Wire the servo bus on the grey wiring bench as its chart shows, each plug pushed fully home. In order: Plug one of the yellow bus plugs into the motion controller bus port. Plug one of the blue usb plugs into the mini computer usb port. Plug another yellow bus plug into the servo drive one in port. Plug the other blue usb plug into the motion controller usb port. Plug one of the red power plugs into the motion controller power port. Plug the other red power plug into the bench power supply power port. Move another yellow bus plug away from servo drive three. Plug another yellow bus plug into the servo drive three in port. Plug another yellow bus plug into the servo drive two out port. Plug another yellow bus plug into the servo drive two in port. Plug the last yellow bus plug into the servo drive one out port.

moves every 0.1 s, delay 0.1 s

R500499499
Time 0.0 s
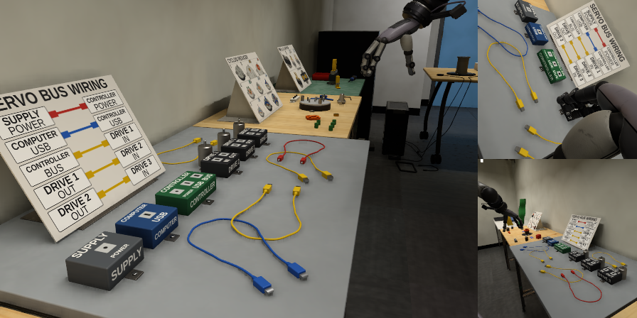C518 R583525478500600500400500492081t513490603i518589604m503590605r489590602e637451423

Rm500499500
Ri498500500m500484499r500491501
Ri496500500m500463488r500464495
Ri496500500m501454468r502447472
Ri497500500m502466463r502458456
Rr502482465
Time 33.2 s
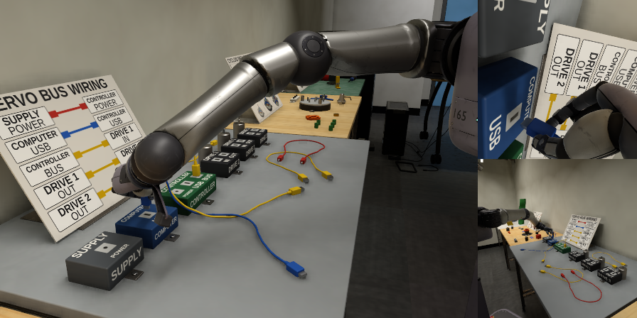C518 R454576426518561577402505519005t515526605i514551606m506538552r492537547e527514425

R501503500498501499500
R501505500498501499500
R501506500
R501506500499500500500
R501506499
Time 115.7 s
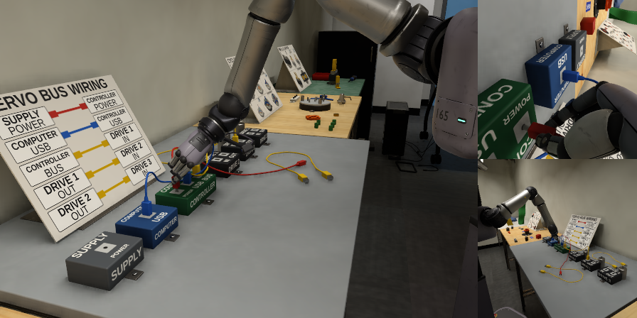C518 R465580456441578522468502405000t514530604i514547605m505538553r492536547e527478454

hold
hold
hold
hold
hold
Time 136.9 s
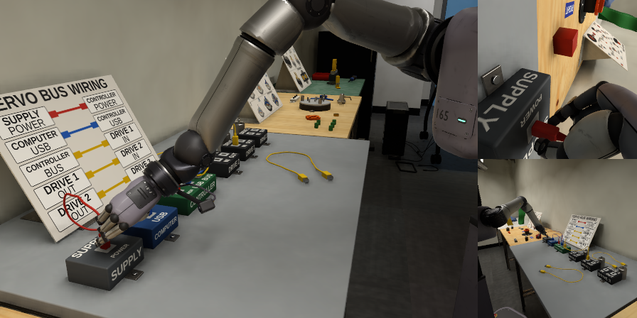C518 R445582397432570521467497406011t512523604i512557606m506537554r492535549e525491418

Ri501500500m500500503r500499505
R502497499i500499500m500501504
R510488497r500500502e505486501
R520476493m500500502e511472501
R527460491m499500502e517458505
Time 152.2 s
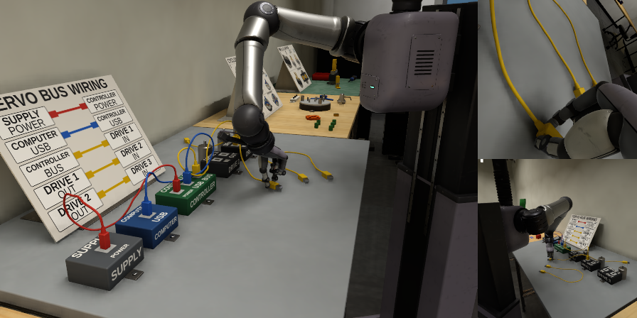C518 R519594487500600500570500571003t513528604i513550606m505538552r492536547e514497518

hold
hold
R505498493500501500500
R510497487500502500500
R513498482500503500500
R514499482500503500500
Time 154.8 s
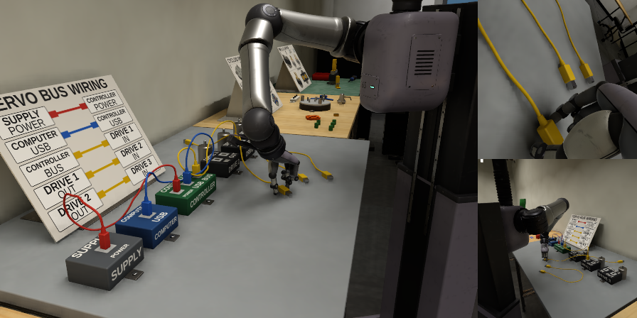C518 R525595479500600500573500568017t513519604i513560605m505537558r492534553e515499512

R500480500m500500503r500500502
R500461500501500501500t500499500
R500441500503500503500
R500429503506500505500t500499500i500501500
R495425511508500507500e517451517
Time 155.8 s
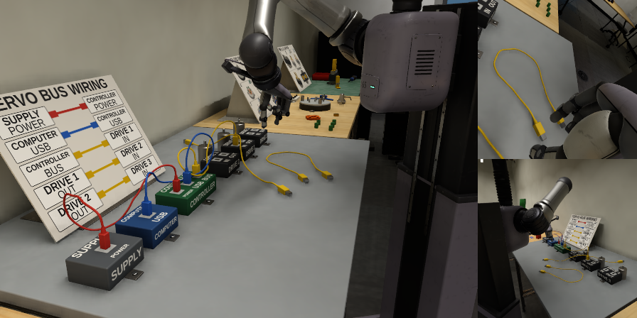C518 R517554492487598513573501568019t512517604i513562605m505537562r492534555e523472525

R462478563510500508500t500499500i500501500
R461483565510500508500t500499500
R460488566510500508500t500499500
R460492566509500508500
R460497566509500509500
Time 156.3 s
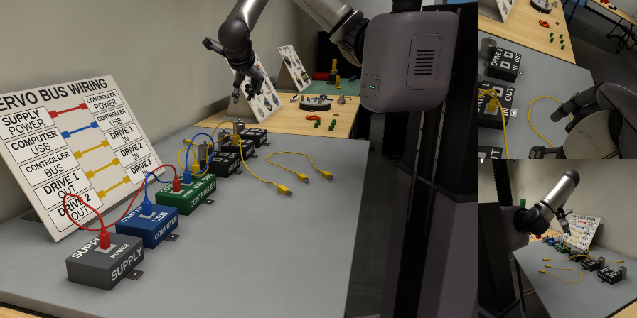C518 R500545519476593526573500568021t512516604i513563605m505537562r492534555e529466540

R460501567510500509500e503506526
R460506567510499509500e499510523
R461511567510499508500e496513520
R461517566510500508500e493516515
R462522564510500509500e490520511
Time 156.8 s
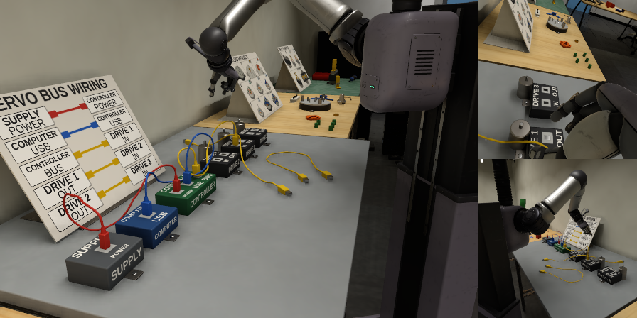C518 R483547548465586537573500568021t512516604i513563605m505537562r492534555e530469551

R464530562510500509500e486526508
R466537558510499509500e482531505
R470548551510499509500e478538500
R475558542509499508500e475546495
R482565528508499507500e475551489
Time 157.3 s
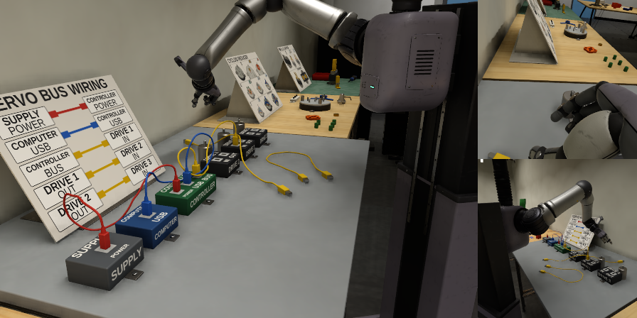C518 R468562573455575549574500568021t512516604i513563605m505537562r492534555e523480554

R489565517507499506500e477554487
R494557509
R497546504
R499528502
hold
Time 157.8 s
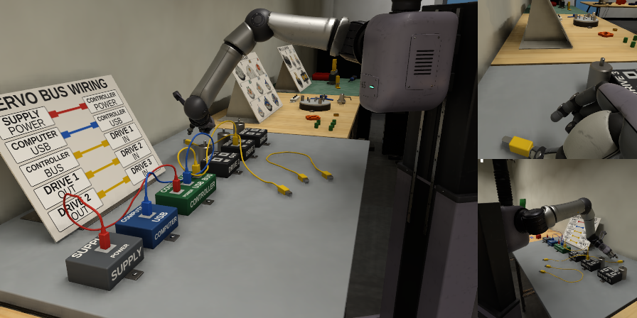C518 R463585580451569554573499568021t512516604i513563605m505537562r492534555e515500549

hold
R501500499
hold
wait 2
R494503506500497501500
R489508512500494501500
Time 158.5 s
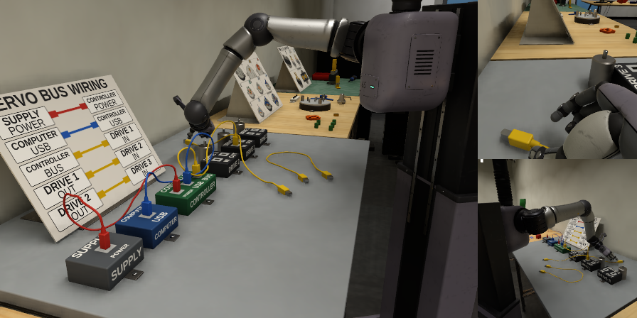C518 R463588580450568553573500568021t512516604i513563605m505537562r492534555e514503548

R487512514500493501500
R489513511500494500500
R493512507
R497510504501498500500t500501500i500499500
R499508501t501506499i501494499
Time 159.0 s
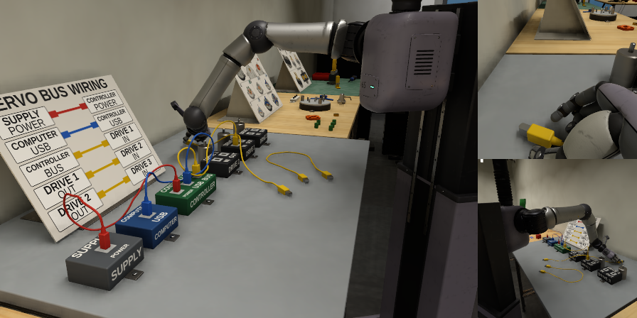C518 R458593584446568549568500574021t512516604i513563605m505537562r492534555e514508549

Rt500501500i500499500
hold
R501500499
Rt500503500i500497500
Rt500504500i500496500
Rt500504500i500496500
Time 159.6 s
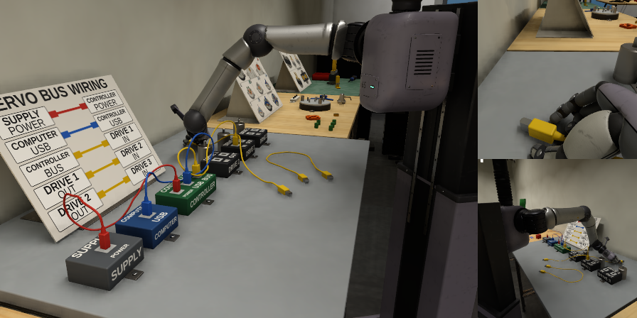C518 R458595585446568549567500574016t513520604i513559605m505537562r492534555e514511548

Rt500504500i500496500
Rt500504500i500496500
Rt500504500i500495500
Rt500504500i500495500
Rt500504500i500495500
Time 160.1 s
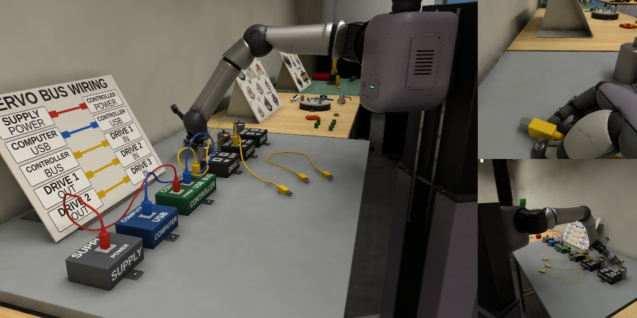C518 R458595585446568549567500574008t513525604i513553605m505537562r492534555e514511548

Rt500504500i501495500
Rt500501500i500499500
Rt500508497i501491497r500500499
Rt502517494i503483493m500500497r500500497
Rt503523490i505477489
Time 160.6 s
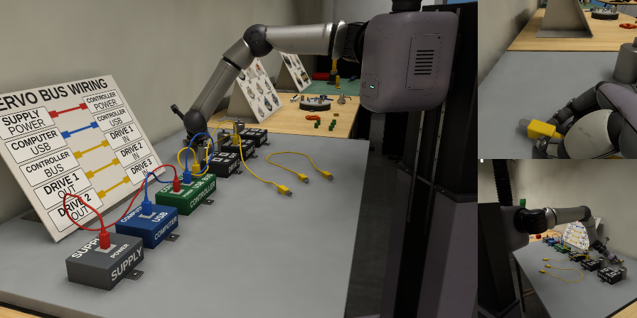C518 R458595585446568549567500574003t513528604i513550605m505537562r492534555e514511548

Rr500500498
Rm500500497r500500498
Rr500500498
Rm500500497r500500498
hold
Rm500500498r500500498
R501492500
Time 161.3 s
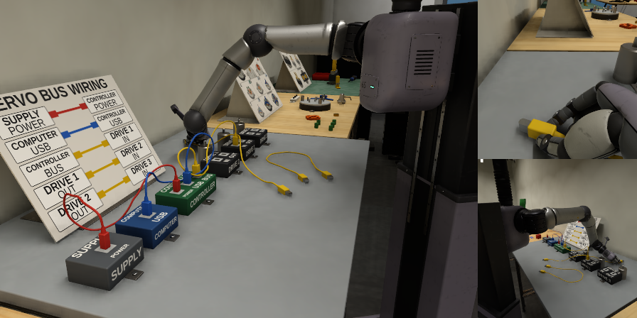C518 R458595585446568549567500574002t513529604i513549605m505537556r492534550e514511548

R502481500i504478490m500500498r500501498
R503471499500501502500e505475510
R504467499500505506500
R504471498500510511500t502520492m500501499r500501499
R504477498500515516500
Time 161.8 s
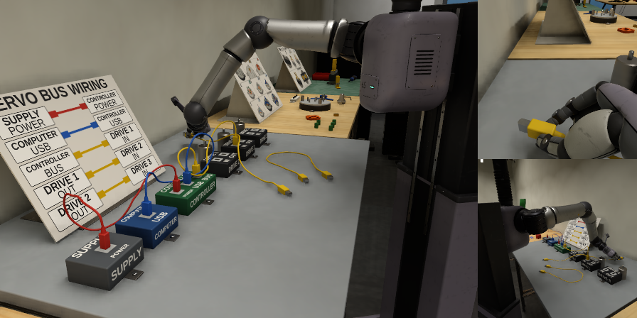C518 R458587585445567550568501573002t513529604i514550605m506537554r492535548e515504550

R503482497500519520500
R502483497501521523500
R502483498501523524500
R503483498502523525500
R503483497502523525500
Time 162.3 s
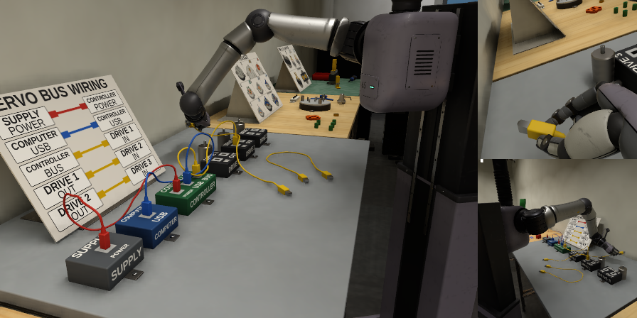C518 R459579585443550565582523553002t512529604i514549605m506538553r492536547e515500550

R502483497503523525500t504520492i503479490e499502498
R502483497503523524500t503521492i503478490
R502484498504523524500
R502484498504523524500
R502484498505523524500
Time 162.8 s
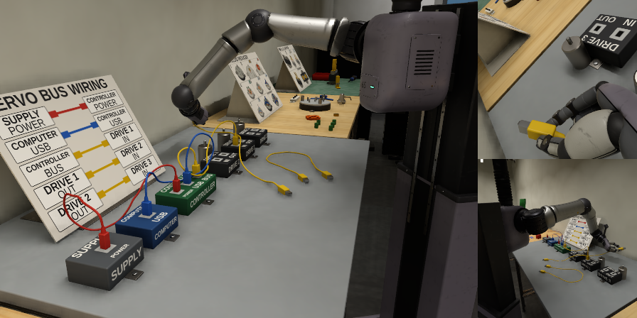C518 R460571584455529584582552526002t512529604i513549605m506538553r492536547e515501548

R503483498506523524500
R504484498506523524500
R504484498506523524500
R505484498507523524500
R506484499507523524500
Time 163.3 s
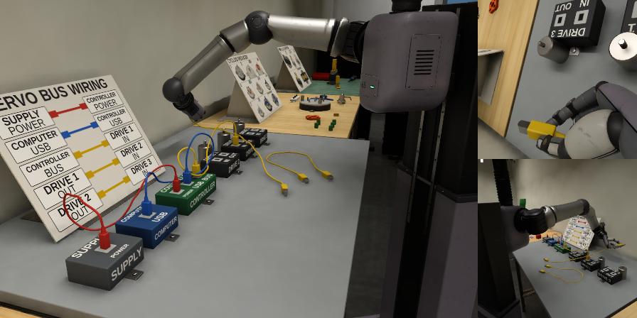C518 R462564584482508598561579504002t512529604i513549605m506538553r492536547e514502545

R507485499508523523500
R508486500508523523500
R510487499509523523500e500501502
R511488499509523523500
R513490500510523523500
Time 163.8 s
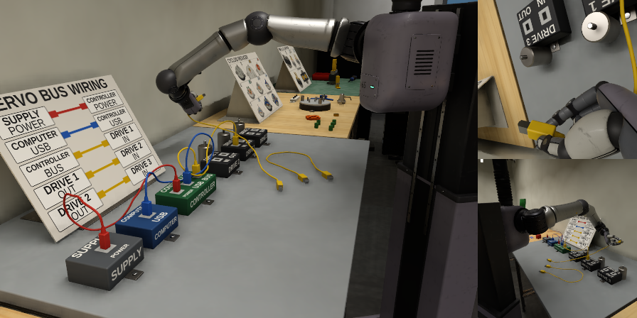C518 R466557584516496599531595499002t512529604i513549605m506538553r492536547e513502545

R514492500510523522500
R514493500510523522500
R514494500511523522500
R515495501511524522500
R516496501512524522500
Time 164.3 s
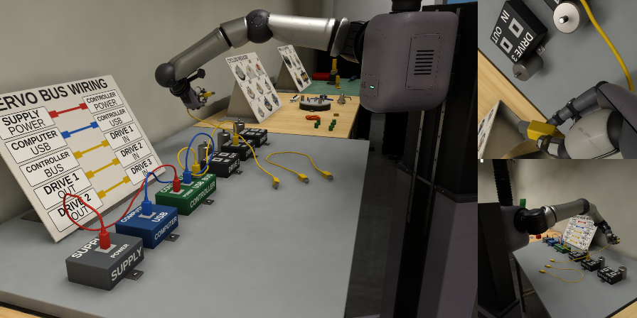C518 R472555584546493588503600507002t512529604i513549605m506538553r492536547e514501546

R516498501512524521500
R516498501513523521500
R517499501513523520500e505493511
R517500502513523520500
R517500501513524520500
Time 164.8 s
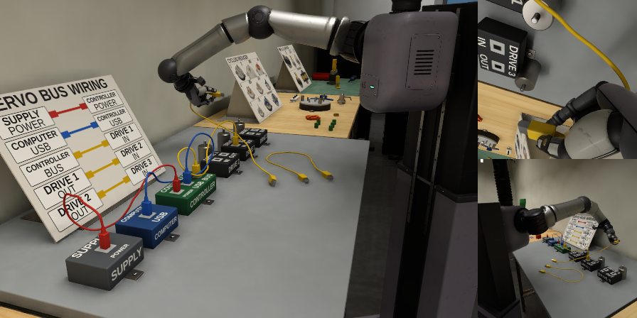C518 R479554584575498566478593528002t512529604i513549605m506538553r492536547e515498549

R516501502514524520500
R517501501515524520500
R517501501515524519500
R517501501515524519500
R517501502516524518500
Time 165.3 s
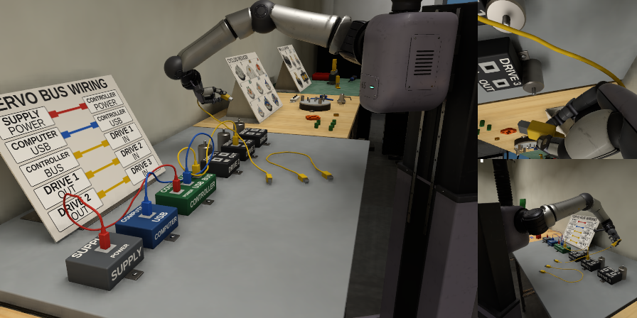C518 R486556584592512537467577556002t512529604i513549605m506538553r492536547e518494553

R517502502516524518500e508489511
R518502502517524517500e509489512
R518502501517524517500e509489512
R518502501517524516500
R518503501517524516500
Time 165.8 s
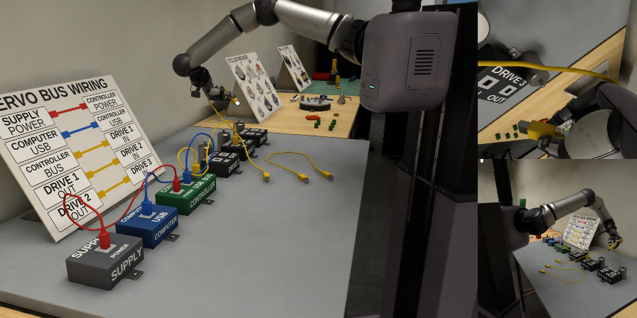C518 R494558584594533507476550584002t512529604i513549605m506538553r492536547e522488559

R518503501518524516500
R518503500518524515500
R518504500518525515500
R518505500518525514500
R517506500518524514500e507492506
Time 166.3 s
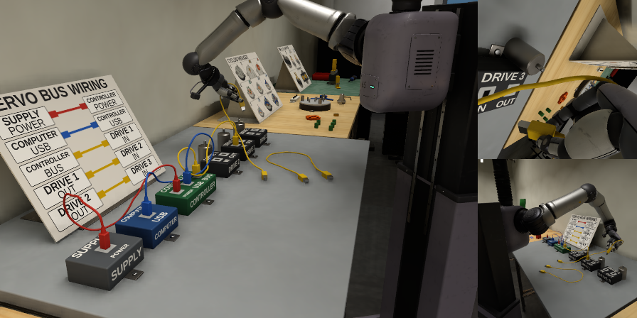C518 R500560584584553488498526597002t512529604i513549605m506538553r492536547e525484560

R515507500518522512500e506494505
R513508500516520510500
R510509500514517508500
R507514499510512506500
R505524499
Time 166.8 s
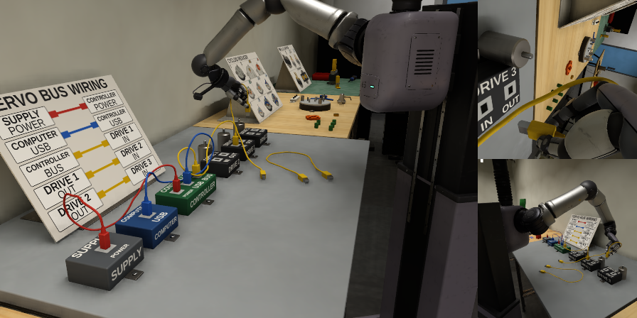C518 R506564584567571478529502596002t512529604i513549605m506538553r492536547e526482562

R504525499502503502500
R502518499
hold
hold
R501499499
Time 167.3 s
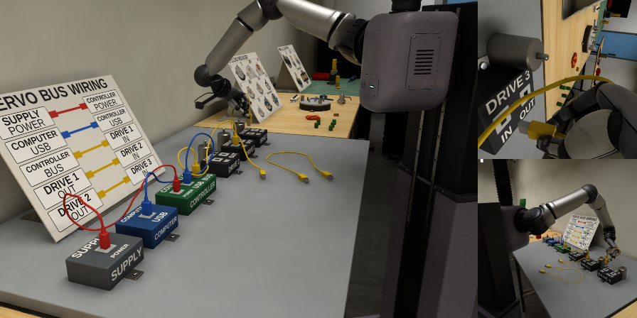C518 R507572584564573478533500595002t512529604i513549605m506538553r492536547e524485562

hold
R501500499501500500500
R503505498506504501500
R505509497510507502500
R505509497510507502500
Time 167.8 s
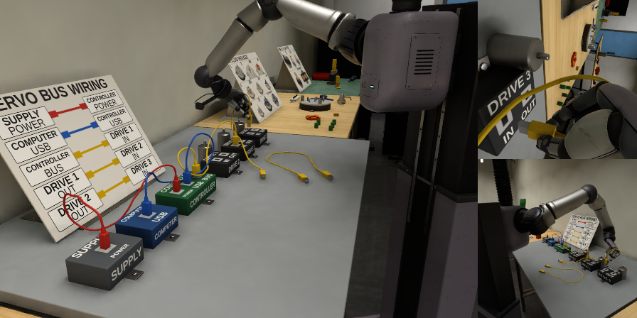C518 R507573584563575479534497594002t512529604i513549605m506538553r492536547e524485561

Re498505500
hold
hold
hold
hold
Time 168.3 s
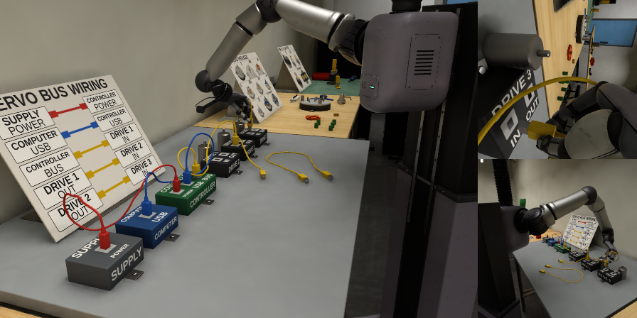C518 R508575584561577481539491592002t512529604i513549605m506538553r492536547e523487560

hold
hold
R501499499
hold
hold
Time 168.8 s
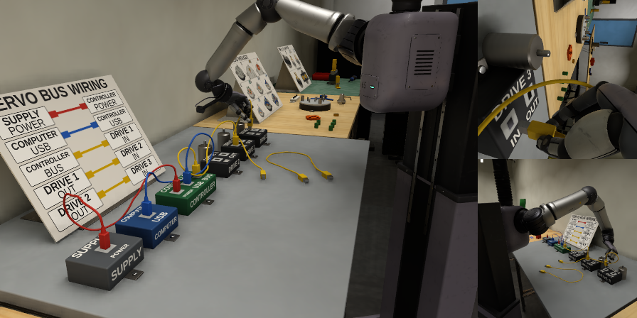C518 R508575584561577481539491592002t512529604i513549605m506538553r492536547e523487560

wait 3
R501500499
R501502500500501499500
R501504501
R501506501500501499500
R501506500
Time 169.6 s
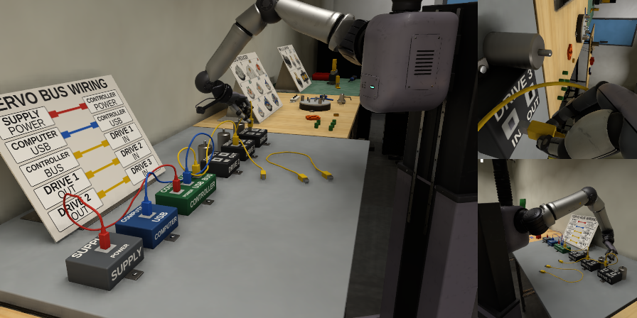C518 R508576584562576481540491591002t512529604i513549605m506538553r492536547e523489560

R501507499
R501506499500501500500
R500506498500502500500
R500505498500503500500
R500504498
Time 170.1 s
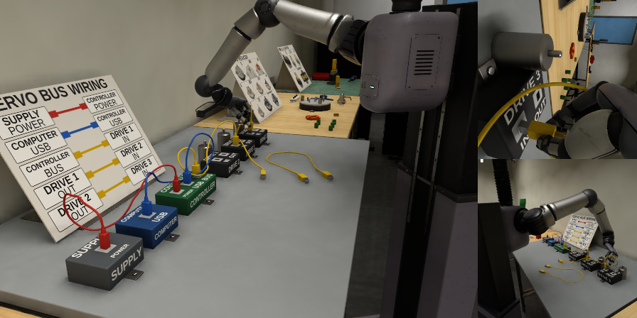C518 R508579584562576480541491591002t512529604i513549605m506538553r492536547e522491560

hold
hold
hold
R500504498501501500500t505526489i505474487
R499506497502502499500t506532483i507468481
R499508496502503499500t506533482i507467480
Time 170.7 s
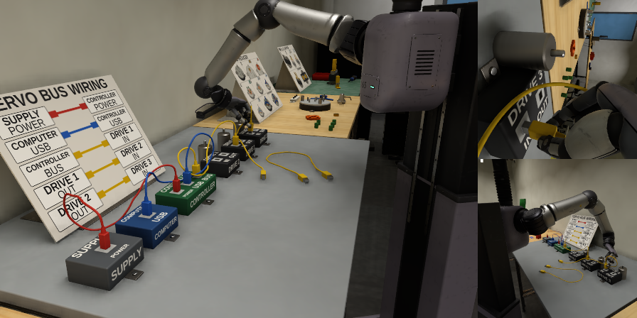C518 R508580584562576479543490590002t511529604i513549605m506538553r492536547e521492560

R499508496502503499500
R500509496502504499500
R499510495502504499500i508466479
R499512495
R499512496
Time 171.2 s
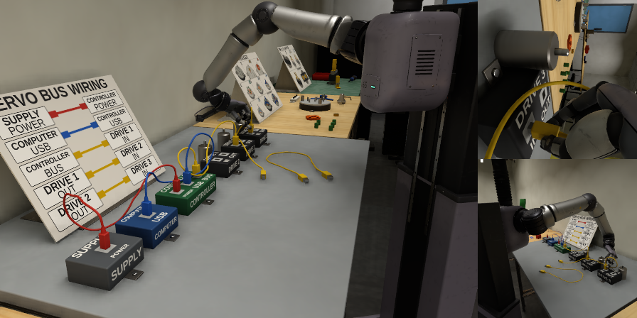C518 R508582583562575479547485587000t507532603i513551606m506538553r492536547e519497558

R499510495
R500508494
R501506495498499501500
R502505498497497502500
R502502499496497502500
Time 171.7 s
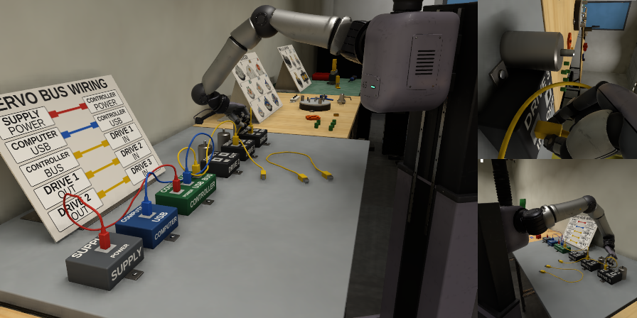C518 R507583583562575479547485587000t506534602i513552606m506538553r492536547e519498558

R502500499496497502500
R502498499497497502500
R502497500497497502500
R502497499
hold
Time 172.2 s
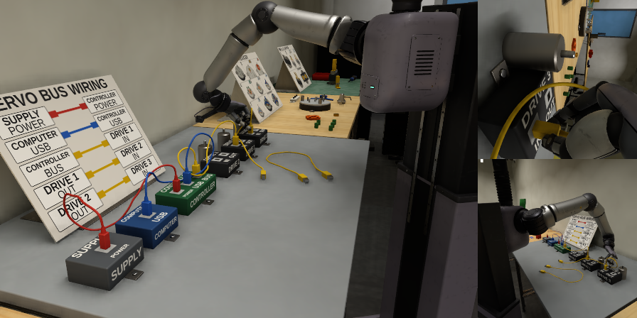C518 R508582583562576479544489589000t508532603i513552606m506538553r492536547e520495559

R501498499
hold
hold
Rt507527486i507467482m500499500
Rt505514495i503481492m500498503r500499503
Rt504497500i501499498m500499507r500498507
